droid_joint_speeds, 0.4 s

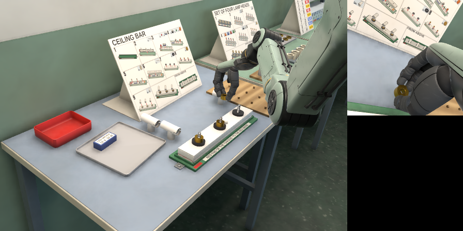R joints 57 25 77 21 -72 -36, 494 -488 95, -1 1 -100, 93 -38 -1, 18, tips 20 36 148, 31 74 150, 9 73 150, -14 52 68. Torso joints 729. Base. Camera 57 527 624, 47 -73 -50, -82 -57 7

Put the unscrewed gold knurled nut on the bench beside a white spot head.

[-0.22, 0.37, -0.89, -0.03, 0.57, 0.02, 0.97, 0.000, 0.000, 0.000, 0.000, 0.000, 0.000, 0.000, 0.000, 0.000, 0.000, 0.000, 0.000, 0.000, 0.000, 0.000, 0.000]
